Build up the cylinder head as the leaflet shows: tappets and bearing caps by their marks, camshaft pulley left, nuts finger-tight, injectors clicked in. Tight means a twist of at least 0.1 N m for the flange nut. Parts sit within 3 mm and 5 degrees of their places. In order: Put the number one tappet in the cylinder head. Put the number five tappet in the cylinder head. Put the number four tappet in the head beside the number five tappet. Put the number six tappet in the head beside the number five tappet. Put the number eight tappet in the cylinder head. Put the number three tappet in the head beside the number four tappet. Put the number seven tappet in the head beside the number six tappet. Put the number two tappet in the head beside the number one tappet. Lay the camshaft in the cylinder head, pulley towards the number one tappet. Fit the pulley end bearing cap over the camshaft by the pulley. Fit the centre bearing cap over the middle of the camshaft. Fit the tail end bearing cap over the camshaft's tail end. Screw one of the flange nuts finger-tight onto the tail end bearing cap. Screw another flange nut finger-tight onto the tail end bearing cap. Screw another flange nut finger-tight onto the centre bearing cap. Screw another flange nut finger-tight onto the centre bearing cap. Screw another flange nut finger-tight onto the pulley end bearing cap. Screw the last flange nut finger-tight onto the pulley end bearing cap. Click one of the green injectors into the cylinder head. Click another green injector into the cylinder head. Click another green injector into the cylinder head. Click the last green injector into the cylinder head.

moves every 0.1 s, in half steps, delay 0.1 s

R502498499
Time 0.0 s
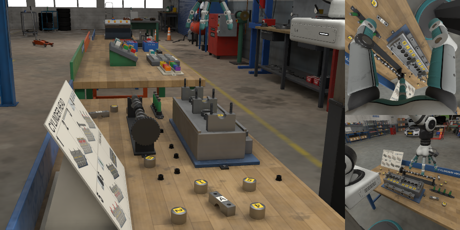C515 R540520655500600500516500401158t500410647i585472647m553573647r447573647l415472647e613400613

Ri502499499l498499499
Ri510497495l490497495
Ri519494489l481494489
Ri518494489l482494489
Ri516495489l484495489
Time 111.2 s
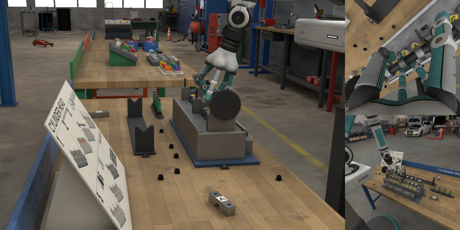C515 R534570575468594506594532512023t500485644i596469642m511518648r487517647l400468640e582412572

R501498504501496491500
R505508502
R505518502
R505522502
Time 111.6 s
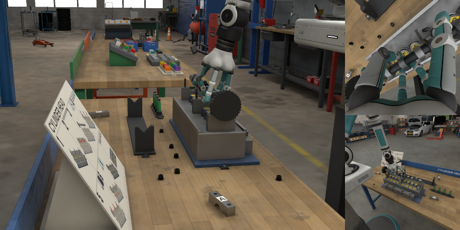C515 R533571576474596505596525515023t500485644i596469642m512518648r487517647l400468640e581414572

R505520502
R507518502
R507516502m483474480r519477481
R507512502
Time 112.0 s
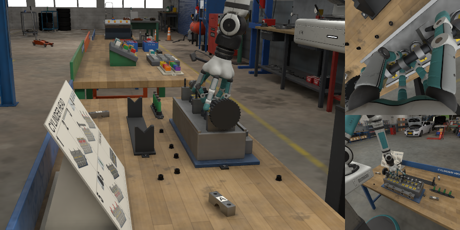C515 R533577576474596506596525515023t500485644i597469642m512518648r487517647l400468640e575418572

R507508502
R504502501
hold
hold
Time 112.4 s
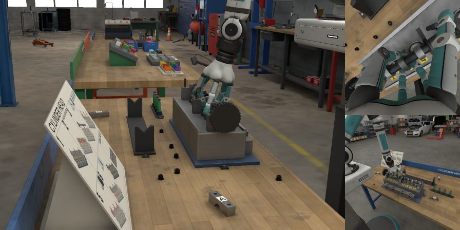C515 R533580576473596506596526514022t500485644i600469640m512518647r487517646l400468640e573420572

R503490501500500500500
hold
hold
hold
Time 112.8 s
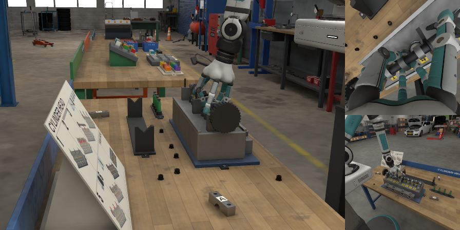C515 R533580576474596506596525514022t500485644i599469640m512518647r487517646l400468640e573420572

R504490501500500500500
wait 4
R504490501500500500500
hold
hold
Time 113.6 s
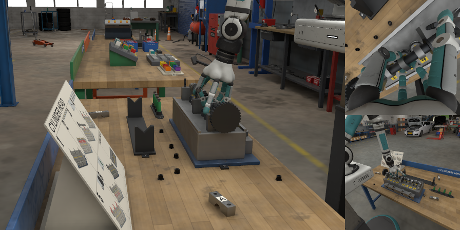C515 R534579575473596506596526513023t500485644i599469641m512518647r487517647l400468640e573420572

hold
R503500501t500517489i498500501m489483489r511485490
Rt500503499i499500500m498497499r502497499
Rt500499500i500499500m500501500r500501500
R503498501i500499500m500501500
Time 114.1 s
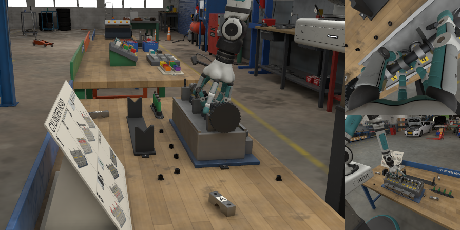C515 R533580575473596506596526513024t500485645i599470641m512518648r487518647l400468640e573420572

Rt500500499i499500501m500500499r500501499
Rt500500499i499500501m500500499r500500499
Rt500496499m502502499r498503499
Rt500491501i505497496m503504499r497505500l494498496
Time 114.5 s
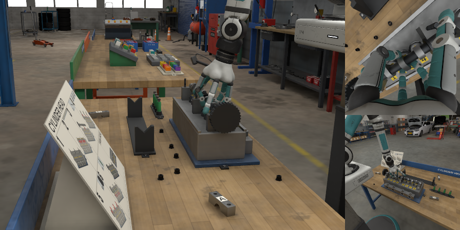C515 R533579575473596506596526513029t500483645i601469640m514520648r485520647l400468640e573420572

Rt500490501i505496496m503504498r497505499
Rt500493502i512493489m502502499r499502500l490497492
Ri508496493r500499500
Rm500499501l493498494
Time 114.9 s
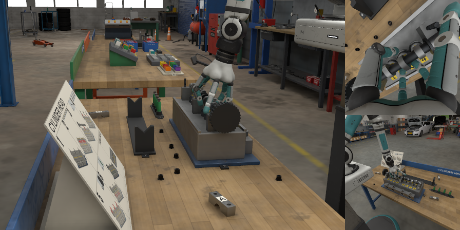C515 R533579575473596506596526513041t500473646i606466635m516523646r483524646l396466637e573420572

Ri502500498l492497493
Ri502500498m499499500r501499500l492497493
Rl492497492
Rt500497500m502502500r499502500
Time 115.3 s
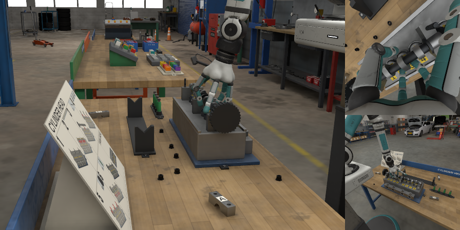C515 R534580576474596506596526513040t500472647i611464630m517523647r483523646l393465634e573420572

R503496503500498500500t500494500m504505500r496505500l497499497
R501486504499496498500t500491500m506508500r494508500l498500498
R501466504497498499500t500489500m507509500r493509500
R501444502494498500500t500489500m507510500r493510500
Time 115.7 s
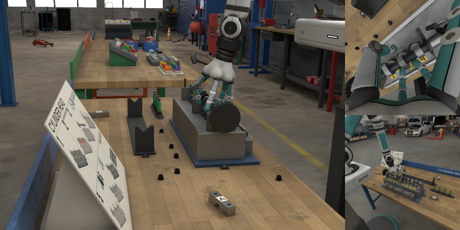C515 R534578576474596505596525515053t500465647i613464629m520528647r480528646l389464631e574419572

R502420495491492499500t500489500m507510500r493510500l497499497
R503412480491486499500t500489500m507510500r493510500
R503424450492480496500t500488500m507510500r493510500
R505448421493476494500t500489500m506509500r493509500
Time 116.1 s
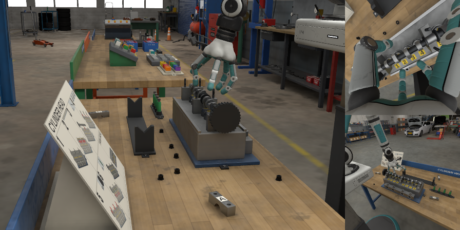C515 R534561572474597498595525520081t500451647i613464629m529539647r472539647l389464631e588408573

R502474401495472491500
R501490393497468491500
R503500390499462492500
R504504390499460492500m501501500
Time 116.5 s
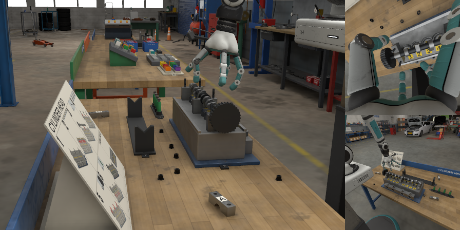C515 R534556554481598492590521537099t500442647i613464629m533546647r466546647l389464631e594405566

R503504390501460491500
R503504390502458493500
R505506392502456493500
R505508392502456493500
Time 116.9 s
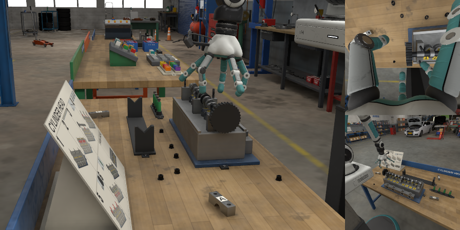C515 R535557530489599489576515563100t500442647i613464629m534547647r466547647l389464631e591408556

R503512392502456495500
R504518394503456497500
R505526396503456497500
R503534399504458499500
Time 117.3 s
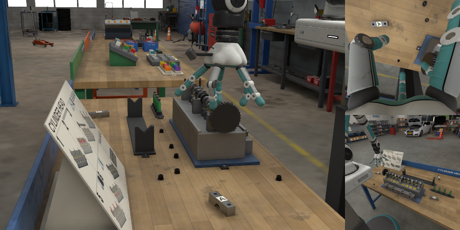C515 R536561503498600491548509587100t500442647i613464629m534547647r466547647l389464631e587415544

R504546405504460499500
R505558413504460501500
R503570422504462501500
R503580433503464501500
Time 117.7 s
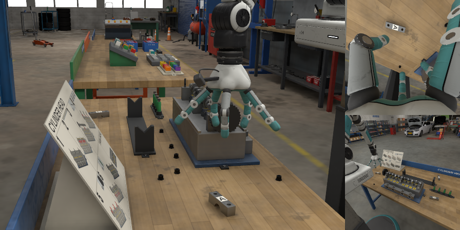C515 R537573483501600495520505598100t500442647i613464629m534547647r466547647l389464631e583426529

R505592449503468501500
R504596464503472503500
R503596478503476503500
R502586489501480504500
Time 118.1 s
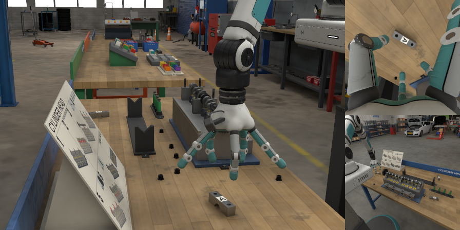C515 R537593472501600499497501600100t500442647i613464629m534547647r466547647l389464631e578444516

R501564497501488502500
R501538502
hold
R501500502
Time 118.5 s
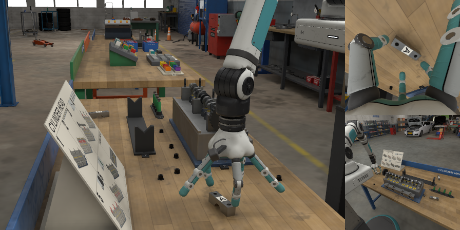C515 R537606471501600500489500599100t500442647i613464629m534547647r466547647l389464631e575457512

hold
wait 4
R501498502500498500500
hold
R501502504
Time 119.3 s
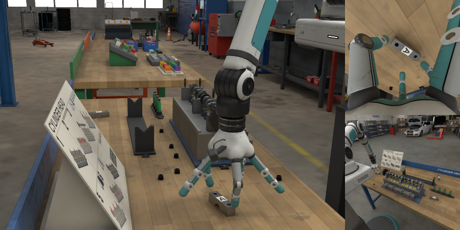C515 R537605471500600500489500599100t500442647i613464629m534547647r466547647l389464631e575457512

R501516504
R501528504501498502500
R501526504
R501514502
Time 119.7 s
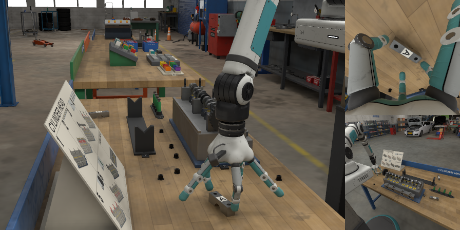C515 R537609472500600500488500599100t500442647i613464629m534547647r466547647l389464631e575460511

R501504502
hold
hold
Rt500511500m492489500
hold
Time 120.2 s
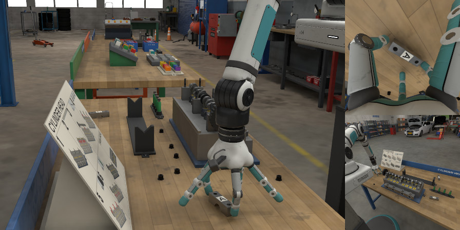C515 R537611472500600501488499599100t500442647i613464629m534547647r466547647l389464631e574462511

hold
Rt500506500m495493499
Rt500509499m494489498
Rt500512498m492485497
Rt500515497m493483496
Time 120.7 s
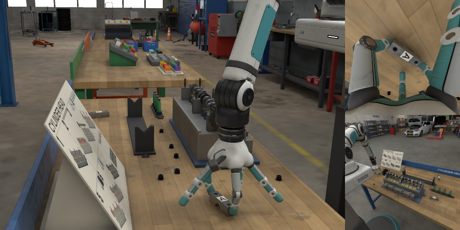C515 R537611472500600501488499599089t500450647i613464629m528541647r466547647l388464630e574462511

Rt500517496m494482496
Rt500519495m495481496
hold
hold
R501476504498496501500
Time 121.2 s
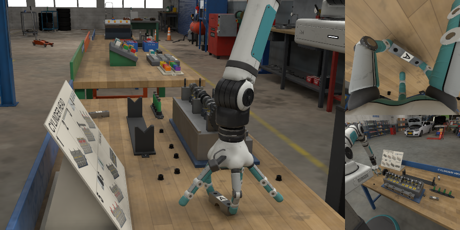C515 R537611472500600501488499599089t500452647i613464629m530542647r466547647l388464630e574462511

R501452504498492501500
R501422508500486500500
R502402518500478500500
R503394531500470500500
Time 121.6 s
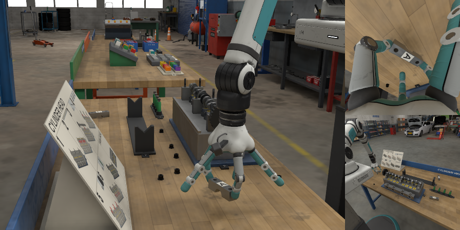C515 R537600473499600500480500598089t500453647i613464629m531542648r466547647l388464630e576454513

R503398544499466498500
R503406556501462497500
R502414570502458499500
R504424580502456499500
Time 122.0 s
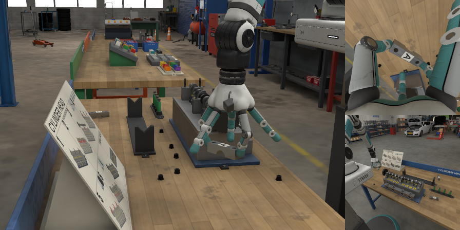C515 R537579483500600500454500589089t500453647i613464629m531542648r466547647l388464630e580435522

R505434590500456500500
R505446596500454500500
R503456601502454499500
R504464605502454499500
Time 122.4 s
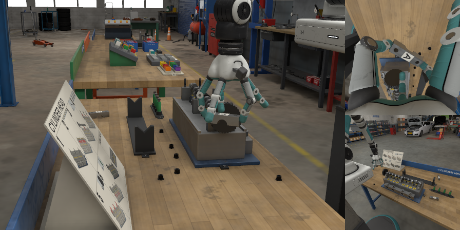C515 R538567499500600499430500572089t500453647i613464629m531542648r466547647l388464630e585420535

R505468607500454500500
R505470607500456500500
R505470607502460499500
R505474607503464501500
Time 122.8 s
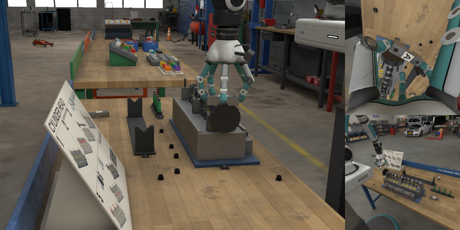C515 R539559524500600499409500541089t500453647i613464629m531542648r466547647l388464630e588412549

R504480605503466501500
R504500592502472499500
R503520573502480499500
R501532544500488500500
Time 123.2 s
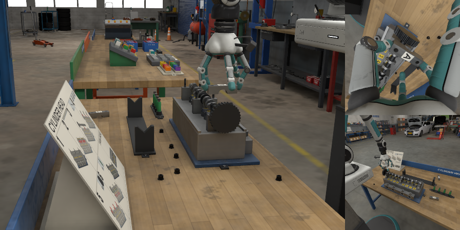C515 R539557545500600500402500519089t500453647i613464629m531542648r466547647l388464630e591408559

R502534518500494500500
R501520504
R503506501
hold
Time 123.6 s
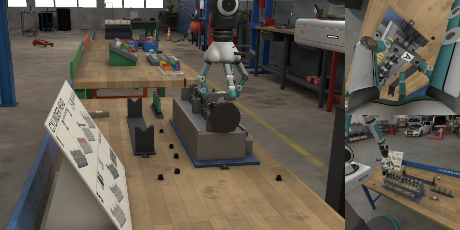C515 R539563549500600500401500515089t500453647i613464629m531542648r466547647l388464630e586411561

hold
hold
hold
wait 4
R503500503499500503500
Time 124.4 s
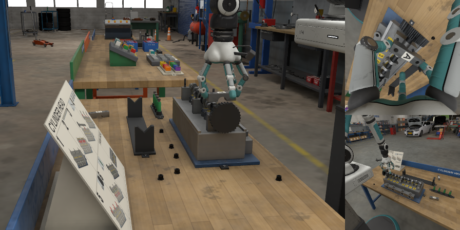C515 R539563549500600500401500515089t500453647i613464629m531542648r466547647l388464630e586411561

R506504504499502504500
R505506502
R504506501499502503500
R503508501
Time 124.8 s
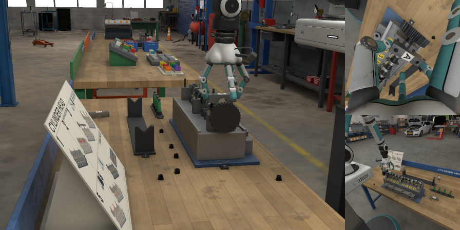C515 R540564549498600500401498516089t500453647i613464629m531542648r466547647l388464630e586411560

R503510503
R501510504
R501510502
R501508502
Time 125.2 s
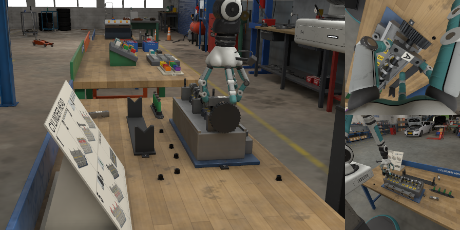C515 R540567549498600499401498517089t500453647i613464629m531542648r466547647l388464630e584412560

R501508502
R503510503
R503510503
R501510502
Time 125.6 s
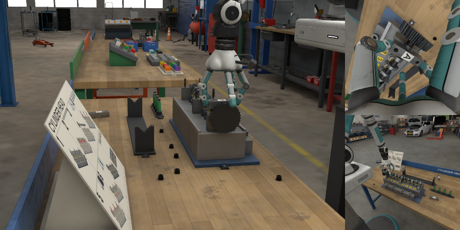C515 R540569549498600499401498517089t500453647i613464629m531542648r466547647l388464630e582414560

R501508502
R501508502
R503510501
R503510501
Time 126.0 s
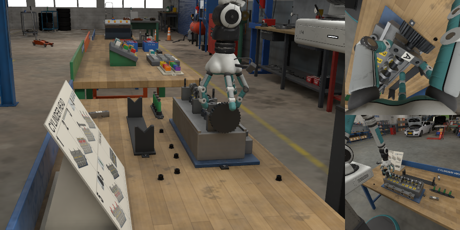C515 R540572549498600499401498517089t500453647i613464629m531542648r466547647l388464630e580415559

R501508504
R501504504
hold
hold
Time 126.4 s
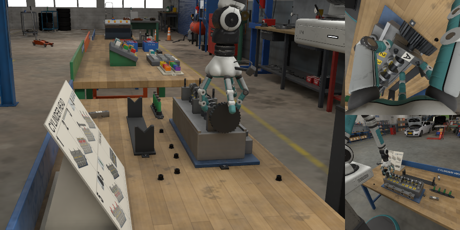C515 R540574549498600499401498517089t500453647i613464629m531543648r466547647l388464630e579416559

Rt500499500m498497499l499500499
Rt500499500m500499500l499500500
Rm501500500
R501496502r499501500
R501478504t500500499m501500500r499502500l500500501
R500460513500502500500t500499500m500501500r498502500l502500502
R495448540500504500500t500495500m502504500r497504500l501500501
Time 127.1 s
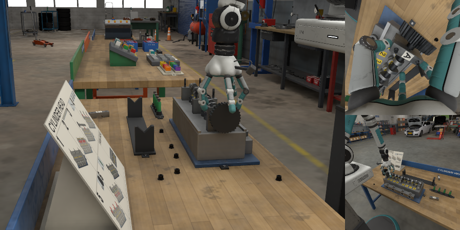C515 R540572549498600499401498517092t500451647i613464629m532544648r465547647l388464630e580415559

R487450569500508500500t500491500m502504499r497504500l500500499
R482464592499510498500t500492500m502503499r498503500
R480478603499510498500m501501499r500501500l497499497
R480488608500510500500r501499500l497499498
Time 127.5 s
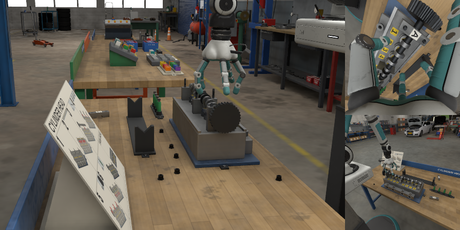C515 R537562562498600499402498522103t500444646i613464629m534547647r463551647l391465633e586410567

R480490608502512499500
R480492608502514499500r502498500l497499497
R480492608502514499500r502497500
R481492607502514499500r502497500
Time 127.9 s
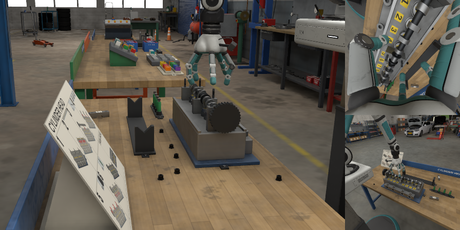C515 R532560584498600499405499530103t500442646i613464629m534547647r463550647l389464631e586410579

R480490607502514499500
R479492606502514499500
R479492606501516502500r501499500
R481494605501516502500
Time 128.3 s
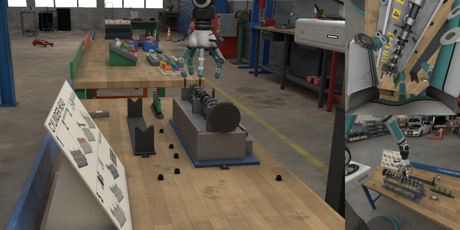C515 R528559607499600499408500540101t500442646i613464629m534547647r465548647l388464630e584413589

R481494607502516499500
R479498606502516499500
R479502606502516499500
R481508605502516499500
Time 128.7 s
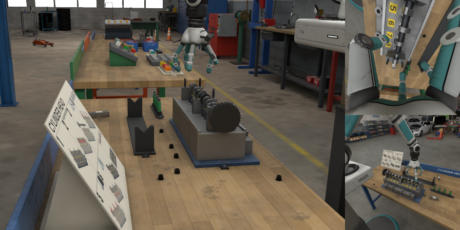C515 R524558628499600499413500550101t500442646i613464629m534547647r466547647l388464630e582418600

R481514605502516499500
R480524603500514500500
R481532599501514502500
R483544593503514501500
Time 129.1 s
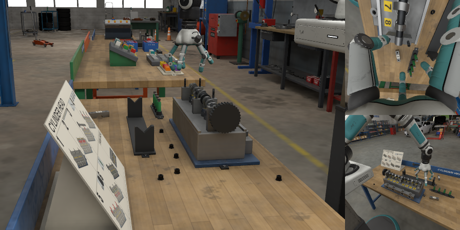C515 R518561653500600499420501560101t500442646i613464629m534547647r466547647l388464630e578428612

R485554586502514499500
R486568578502514499500
R486578567503512501500
R489588553503510501500
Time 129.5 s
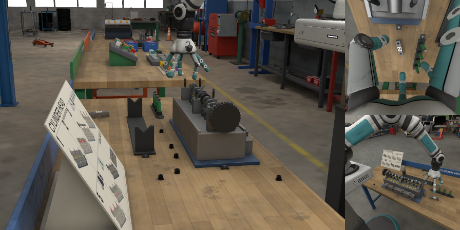C515 R515571670500600499426501568101t500442646i613464629m534547647r466547647l388464630e573444623

R495594538501510502500
R497596522501510502500
R498590511503508501500
R499570504503504501500
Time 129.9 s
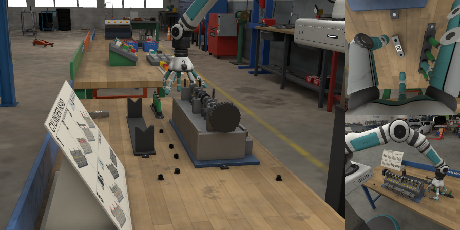C515 R512594682500600499433501574101t500442646i613464629m534547647r466547647l388464630e570464630

R500546500
R501520497
R503504497
hold
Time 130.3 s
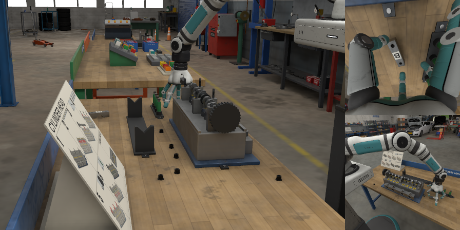C515 R512605683500600500434500575101t500442646i613464629m534547647r466547647l388464630e568474632

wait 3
R501498497
R501498496
hold
R503496497
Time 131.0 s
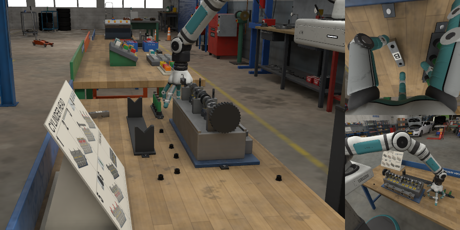C515 R512605682500600500434500575101t500442646i613464629m534547647r466547647l388464630e568474631

hold
hold
hold
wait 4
R502514499
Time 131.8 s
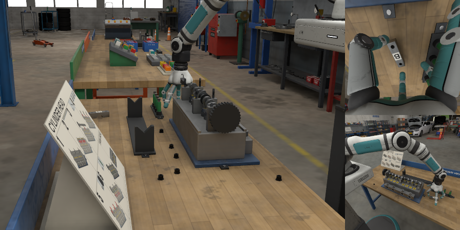C515 R512605682500600500434500575101t500442646i613464629m534547647r466547647l388464630e568474631

R501530497
R501530497
R501518497
R502506499
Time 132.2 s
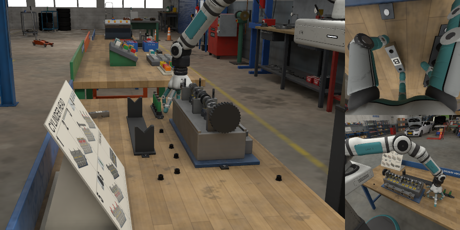C515 R512611682500600500434500575101t500442646i613464629m534547647r466547647l388464630e568478632

hold
hold
hold
Rt500511500r508489500
hold
